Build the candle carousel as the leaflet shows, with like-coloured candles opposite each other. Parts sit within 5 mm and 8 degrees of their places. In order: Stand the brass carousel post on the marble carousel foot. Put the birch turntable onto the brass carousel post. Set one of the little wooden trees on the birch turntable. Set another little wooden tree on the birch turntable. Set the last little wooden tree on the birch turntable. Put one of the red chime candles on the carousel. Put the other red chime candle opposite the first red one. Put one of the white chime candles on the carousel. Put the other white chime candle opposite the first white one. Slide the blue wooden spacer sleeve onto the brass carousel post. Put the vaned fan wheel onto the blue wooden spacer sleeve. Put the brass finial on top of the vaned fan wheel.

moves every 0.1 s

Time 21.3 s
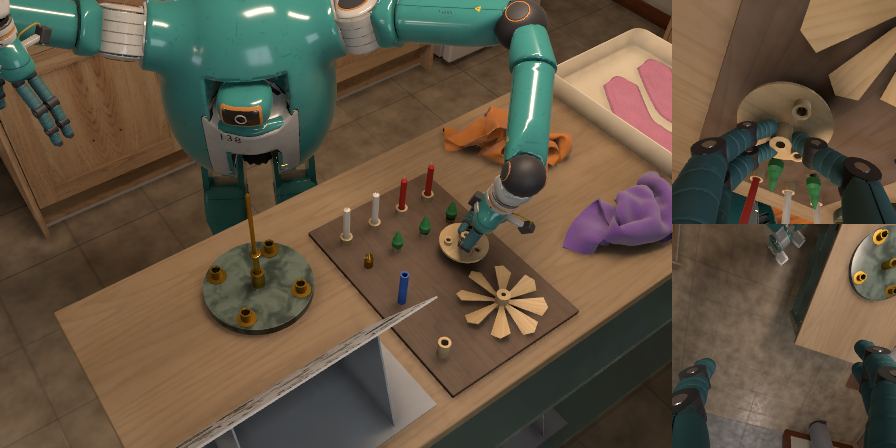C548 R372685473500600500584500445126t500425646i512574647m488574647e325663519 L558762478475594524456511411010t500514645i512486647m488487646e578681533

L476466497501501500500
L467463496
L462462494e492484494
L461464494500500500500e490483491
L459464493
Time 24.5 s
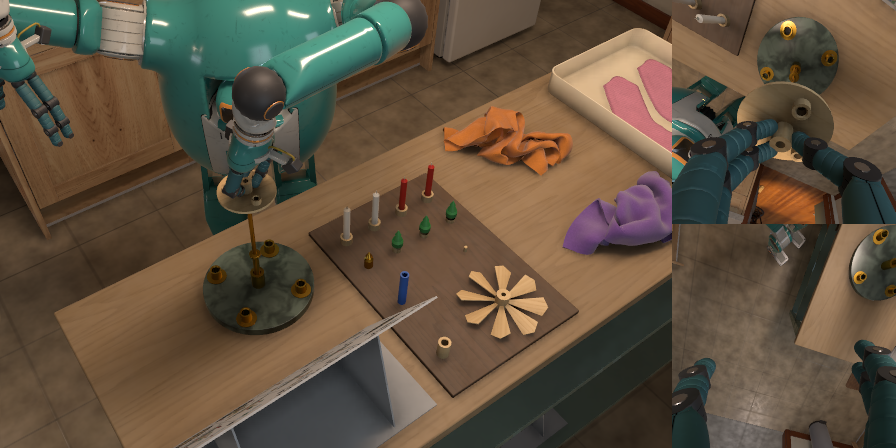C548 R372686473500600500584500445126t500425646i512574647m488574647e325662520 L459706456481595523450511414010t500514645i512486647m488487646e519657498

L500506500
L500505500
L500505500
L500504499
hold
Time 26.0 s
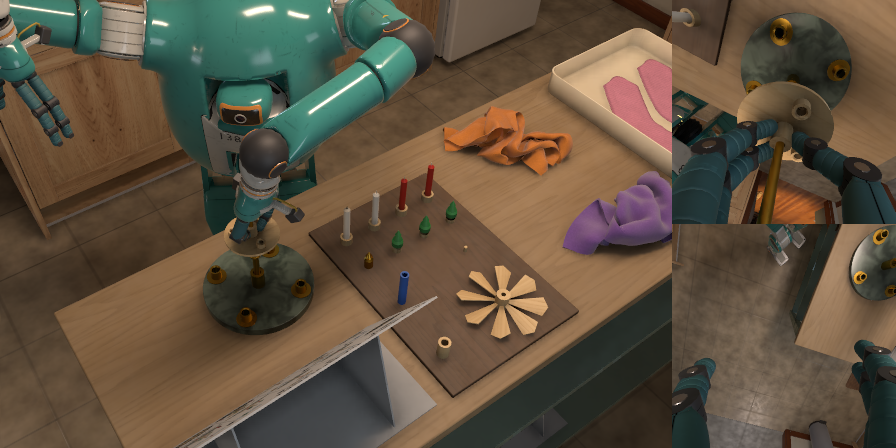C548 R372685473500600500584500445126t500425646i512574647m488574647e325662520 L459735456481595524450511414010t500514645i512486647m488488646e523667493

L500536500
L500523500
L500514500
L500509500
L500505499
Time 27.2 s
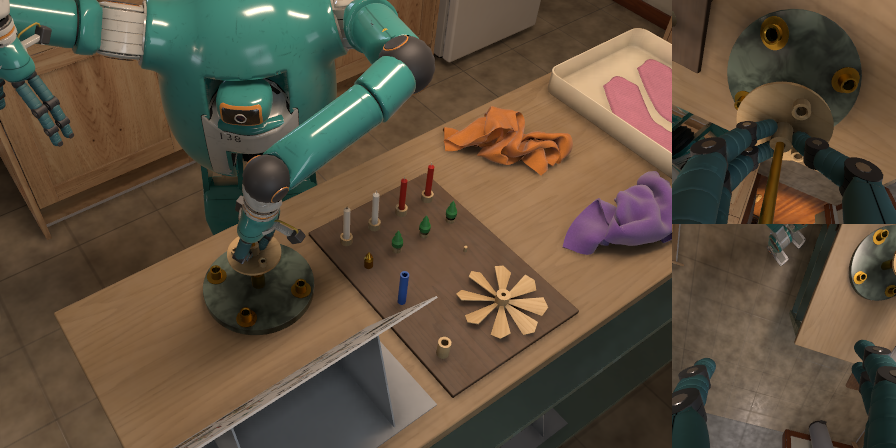C548 R372686473500600500584500445126t500425646i512574647m488574647e325662520 L459745456481595523450511414013t500516645i512485647m488487647e523673491

Lt500503500i500496500m500496500
Lt500508500i500492500m500491500
Lt500510501i500491501
Lt500511501i500491500
Lt500509501i500493500m500498500
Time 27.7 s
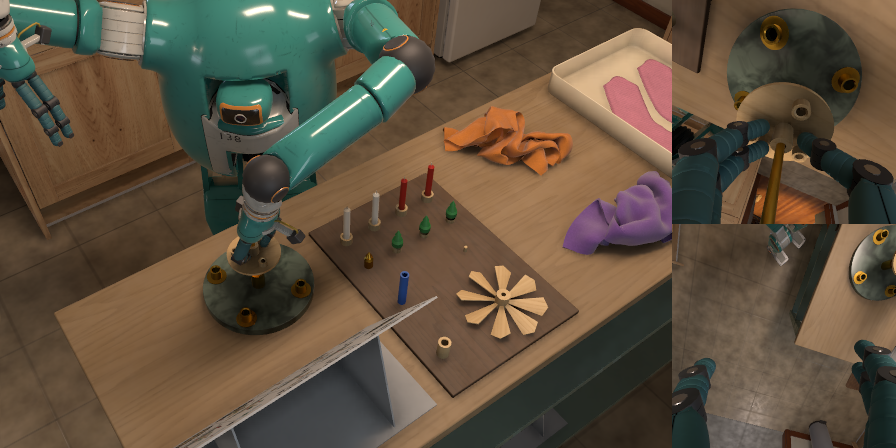C548 R372685473500600500584500445126t500425646i512574647m488574647e325662520 L459746456481595523450511414027t500522644i512477646m488478647e523673491

Lt500508501i500495500
L501497499t500504501i500501500
L502490499t500498500i500503499m500503499
L505482499500501500500t500491499i500507499m500506499
L511478501499503500500t500488497i500508498m500508498
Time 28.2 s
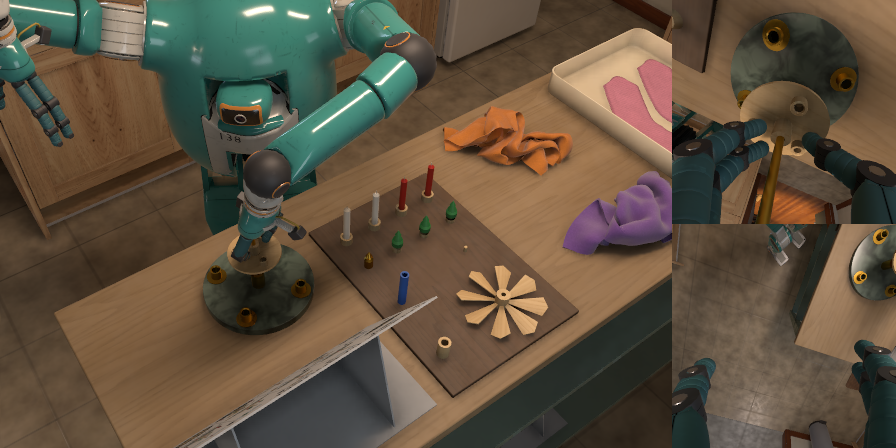C548 R372686473500600500584500445126t500425646i512574647m488574647e325663520 L460742455481595523450511414028t500524645i512477646m488479646e524671492

L520482505499508500500t500500501i500500501m500498501
L531489508498515500500m500495501
L540497511497522500500t500506502e527494511
L544504513497527500500e530497513
L544509514497530501500e531503513
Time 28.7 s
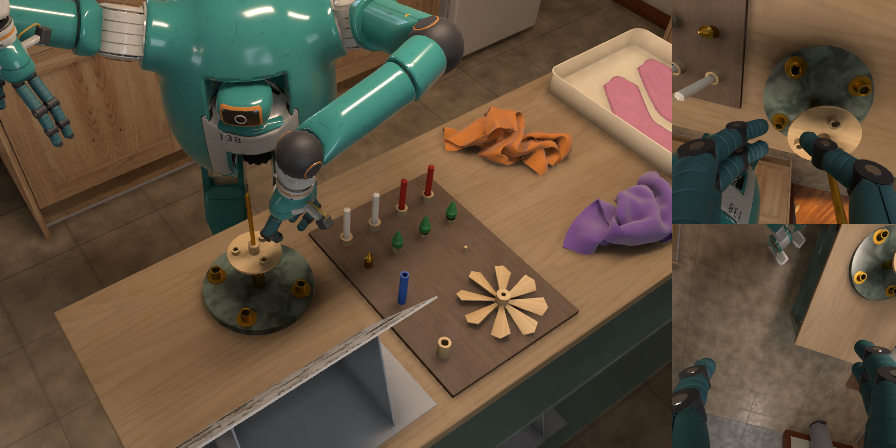C548 R372686473500600500584500445126t500425646i512574647m488574647e325663519 L477737460488596524425507434029t500524645i512477646m488478647e537668497

L541511513496531502500
L539514514496532502500
L538515514497532502500
L538514513497531503500
L539516514498531504500
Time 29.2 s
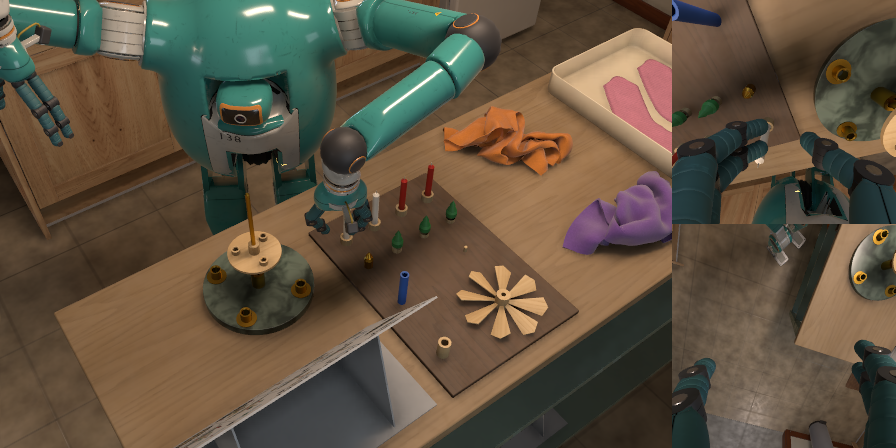C548 R372686473501600500584500445126t500425646i512574647m488574647e325663520 L499744468497598521401500486030t500524645i512477647m488477647e553672506

L540517516498531504500e528508521
L542519517498530503500e528507524
L540519517499527503500e527509525
L536518518500522503500e523508524
L528514515500515502500
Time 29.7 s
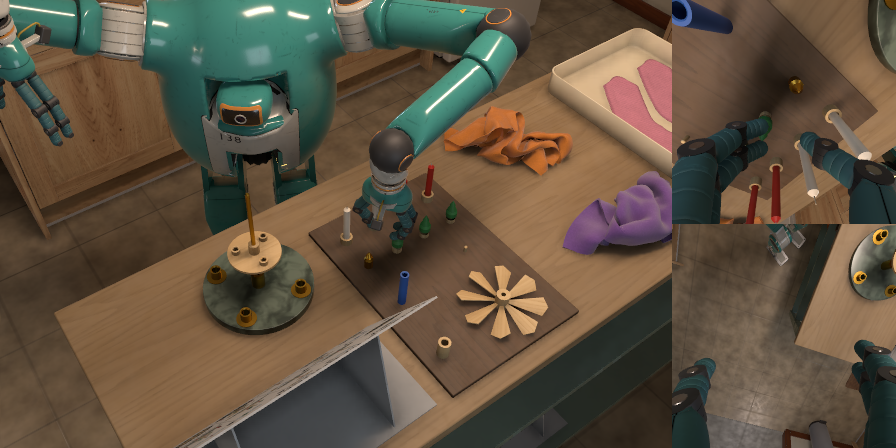C548 R372685473501600500584499445126t500425646i512574647m488574647e325663520 L520754477501598519407494537030t500524645i512477647m488477647e568676519

L518511512500507501500
L509506508
L503502504
hold
hold
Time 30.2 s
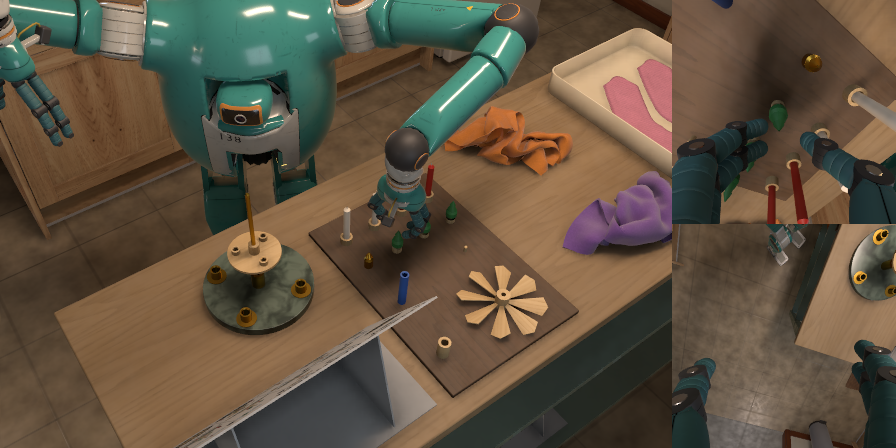C548 R372685473500600500584500445126t500425646i512574647m488574647e325663520 L525757481501598519410493543030t500524645i512477647m488477647e572677523

L500508498t500499500i500501500m500501500
L500516497
L500521499
L500521500
L500518500t500501500
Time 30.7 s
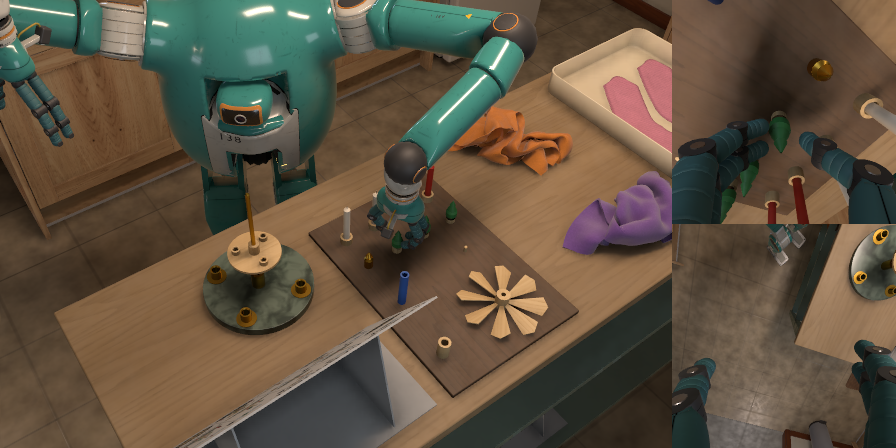C548 R372686473500600500584500445126t500425646i512574647m488574647e325663519 L525765480501598519410493543028t500523645i512478646m488478646e571681521

L501512500i500499500m500499500
L500506500
L500502500
hold
hold
Lt500495500i500505500m500505500
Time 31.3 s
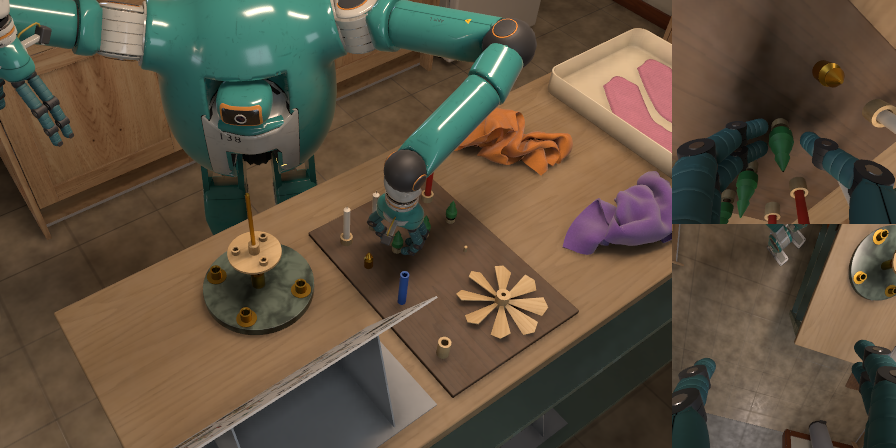C548 R372685473500600500584500445126t500425646i512574647m488574647e325663520 L526768480501598519410493543030t500524645i512477647m488477647e571683520

hold
Li500505500m500505500
Lt500495500i500505500m500505500
Lt500495500i500505500m500505500
Li500505500m500505500
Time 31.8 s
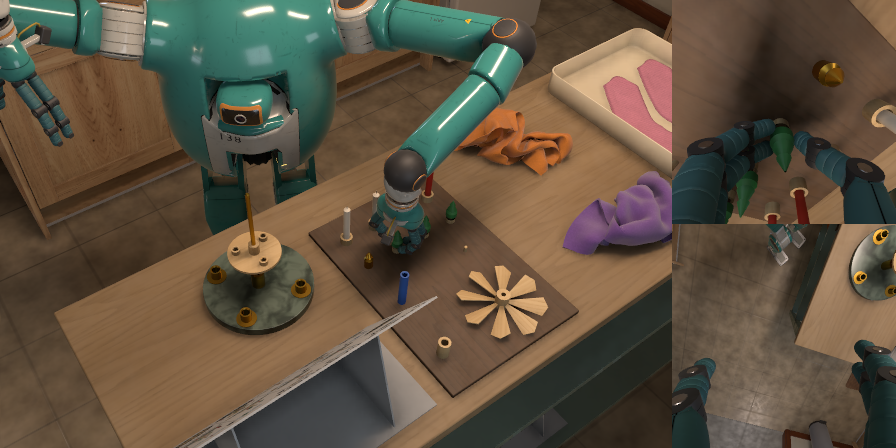C548 R372685473500600500584500445126t500425646i512574647m488574647e325663520 L526768480501598519410493543016t500517646i512484647m488484647e571683520

Lt500499499i500501499m500501499
Lt500495498i500504498m500504498
Lt500490496i500507497m500507497
Lt500489496i500508497m500508497
L500496500m500508497
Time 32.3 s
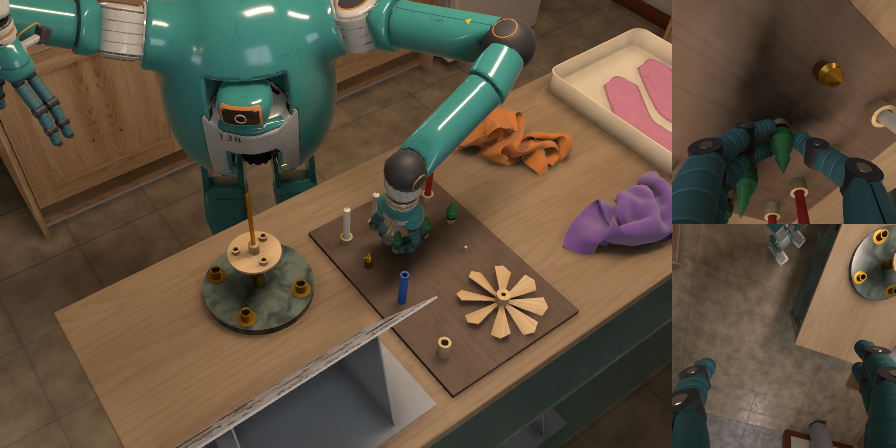C548 R372686473500600500584500445126t500425646i512574647m488574647e325663520 L526768480501598519410493543014t500516645i512485646m488484646e571683520

L500489500m500509497
L497477501500502500500
L493465502500505500500e497484503
L486458503500509499500e494479501
L477457505500513499500
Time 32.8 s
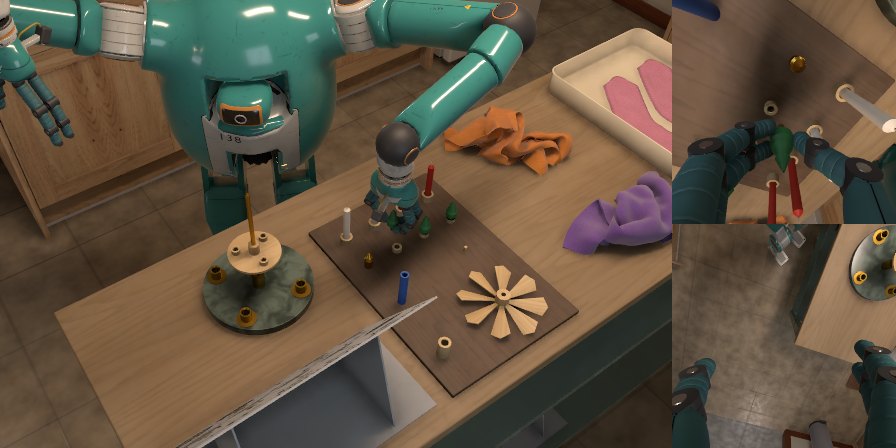C548 R372685473500600500584500445126t500425646i512574647m488574647e325663519 L521752481504598518414494551014t500516645i512485646m488485646e570676522

L468460507500516500500
L462464508501519500500
L458469507501522500500
L455473505500524500500e472484478
L454477504500524500500e468485477
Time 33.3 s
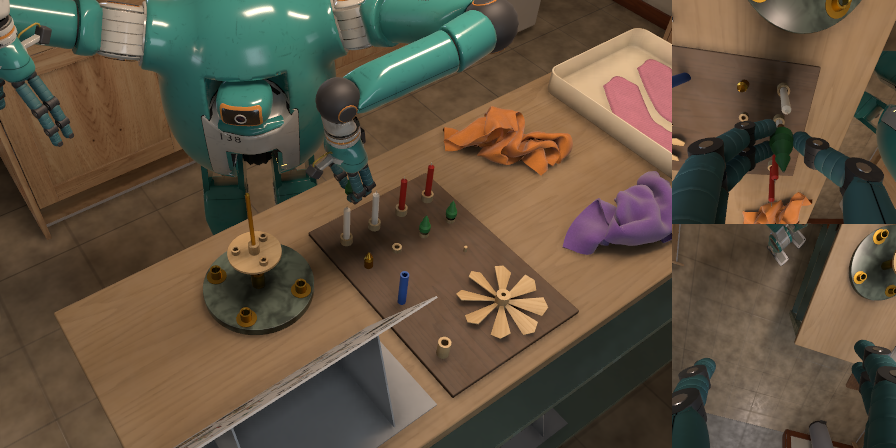C548 R372685473500600500584500445126t500425646i512574647m488574647e325663519 L500734484510598515440494580014t500516645i512485646m488485646e559668513

L452479502500525501500e464487476
L450483500500526501500e461491475
L449486498500526500500e456493475
L448488495499526500500e454493478
L449492492500525501500e452497480
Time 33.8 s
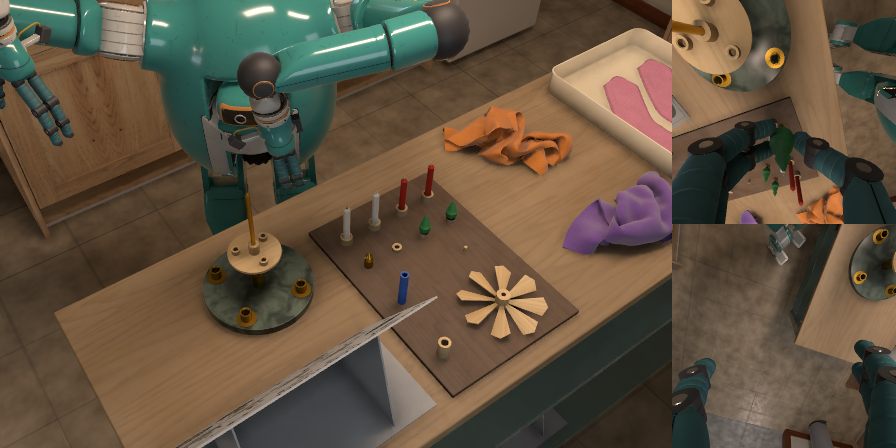C548 R372686473500600500584500445126t500425646i512574647m488574647e325663519 L473726483516598508484494599014t500516645i512485646m488485646e537662500

L450496488500525501500e454502482
L450497484499524501500e452503485
L454503480500522501500e454508487
L458508474500521501500e457512489
L468512471499518501500
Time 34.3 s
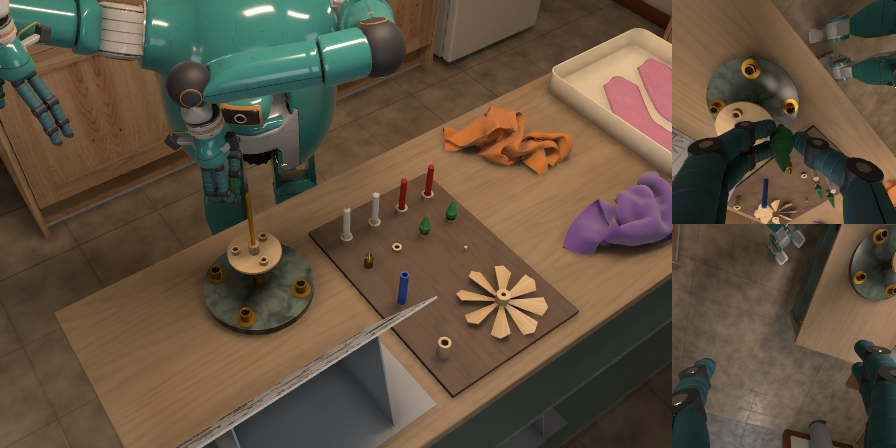C548 R372685473500600500584500445126t500425646i512574647m488574647e325662520 L448727471517599502526494596014t500516645i512485646m488485646e511665492

L481517469499515501500
L495518470499512501500
L508519472499510501500
L514517478499506501500
L515512486
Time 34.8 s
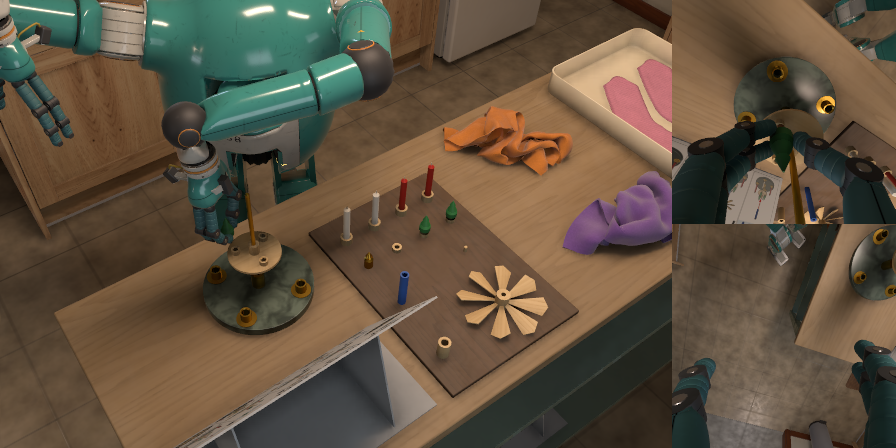C548 R372686473500600500584500445126t500425646i512574647m488574647e325663520 L449737458516599498543495590014t500516645i512485646m488485646e507674489

L510506493500501500500
hold
hold
L500500500
hold
L500501500500500499500
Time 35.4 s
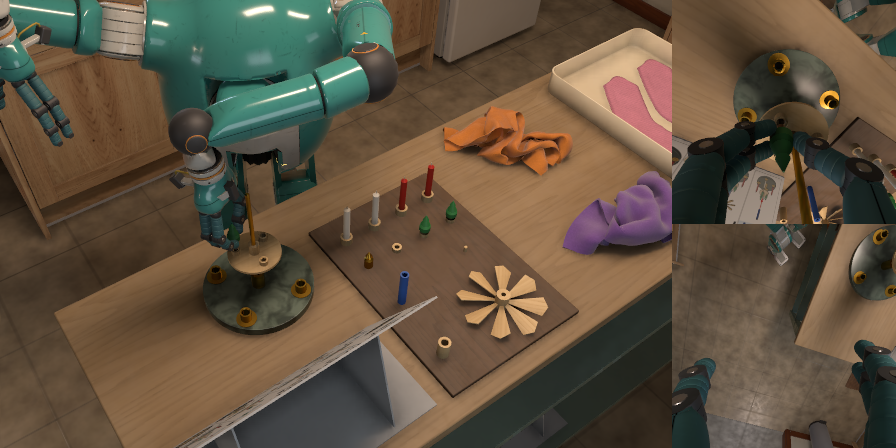C548 R372685473500600500584500445126t500425646i512574647m488574647e325663520 L451738456516599498544494590014t500516645i512485646m488485646e509675488

L500504500500500498500
L500505500
L501506500
L500505501
L500505500
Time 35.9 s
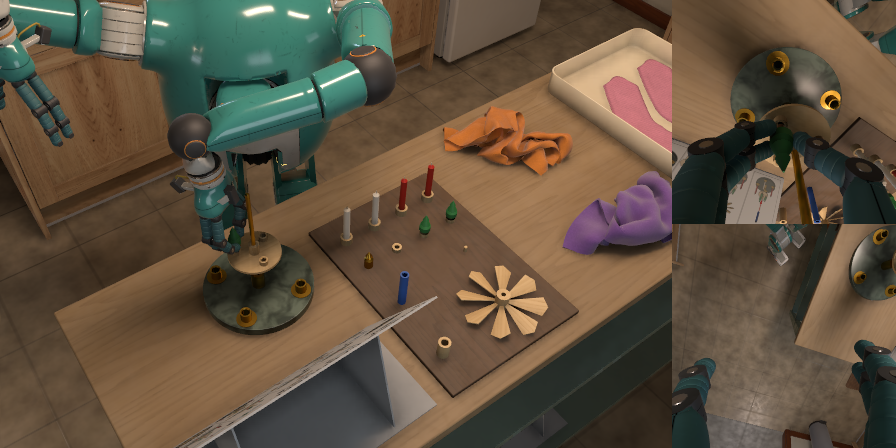C548 R372686473500600500584500445126t500425646i512574647m488574647e325663520 L451740457518598498543494590014t500516645i512485646m488485646e508676488

L500505500
L500506500
L500506500
hold
hold
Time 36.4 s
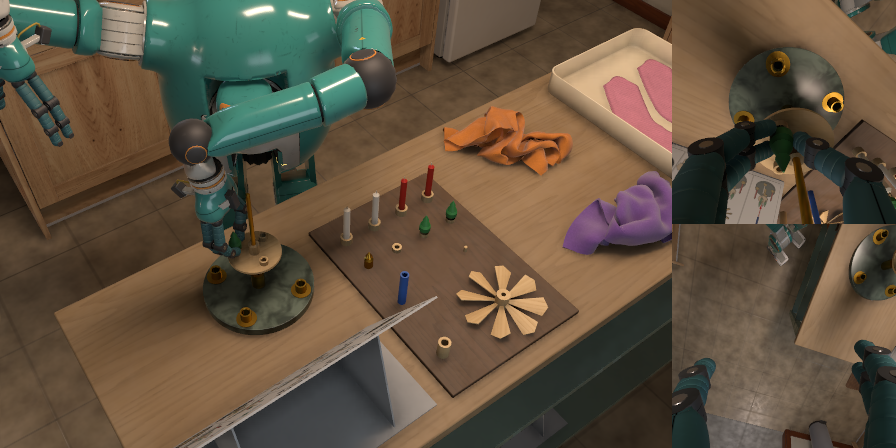C548 R372686473500600500584500445126t500425646i512574647m488574647e325663520 L451743456518598498543494590014t500516645i512485646m488485646e508677488

hold
Lt500495498i500504499m500504499
Lt500499500i500501500m500501500
Lt500502500i500498500m500499500
Lt500503500i500497500m500497500
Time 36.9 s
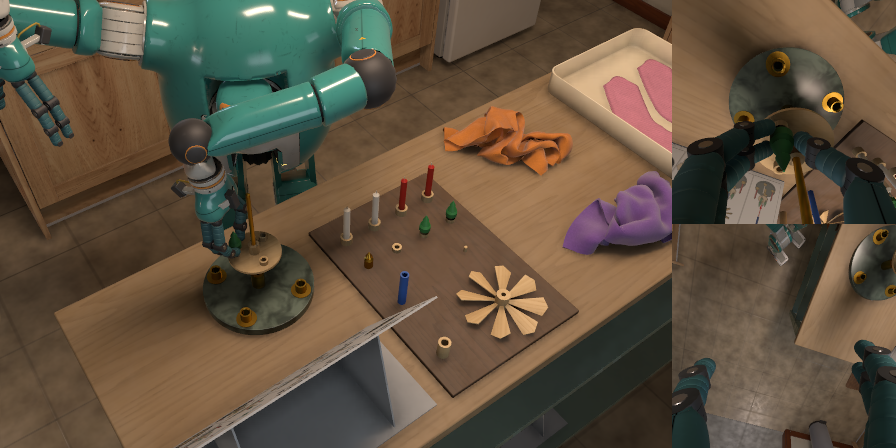C548 R372685473500600500584500445126t500425646i512574647m488574647e325663520 L451743456517598498543494590017t500518645i512483646m488483647e508677488

Lt500504500i500496500m500496500
Lt500508500i500492500m500492500
Lt500508500i500492500m500492500
hold
hold
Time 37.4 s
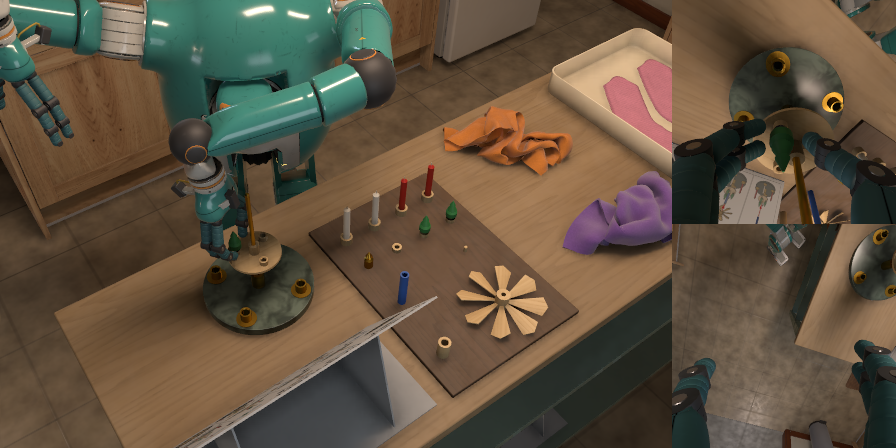C548 R372686473500600500584500445126t500425646i512574647m488574647e325663520 L451743456518598498543494590035t500527645i512474647m488474647e508677488

hold
L500496500
L500489500
L502482500
L507480500500499500500
L519478499500496499500
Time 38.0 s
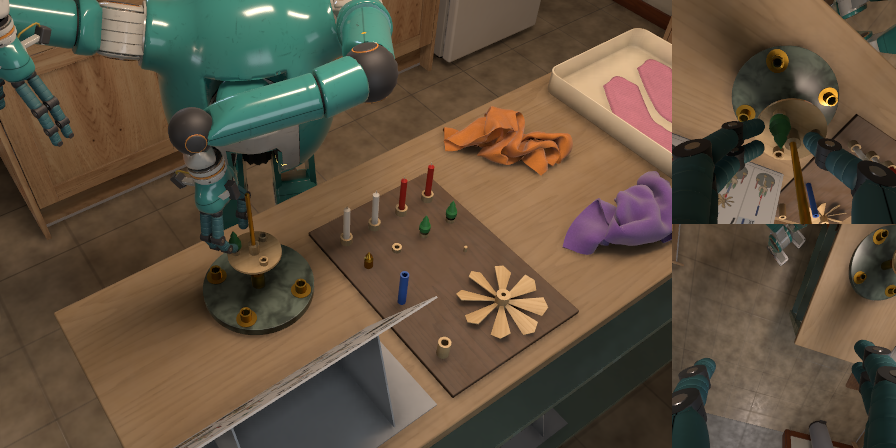C548 R372685473500600500584500445126t500425646i512574647m488574647e325663520 L452736456518598498543494590036t500527645i512474647m488474647e509674489

L534479499500492500500
L545481500500487500500e538486510
L550486503500484500500e541488512
L552490505500481500500e543492514
L553495508501479500500e544496516
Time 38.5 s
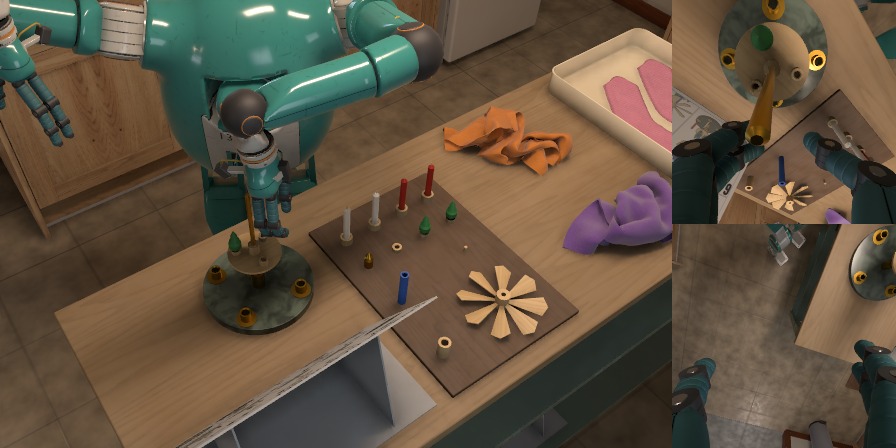C548 R372686473501600500584500445126t500425646i512574647m488574647e325663520 L475727458517598502519494598036t500527645i512474647m488474647e529668494

L553498510501478499500e542497518
L552503513501477499500e542501520
L551507515501476499500e543502524
L550510517500476500500e540502526
L548515520500476500500
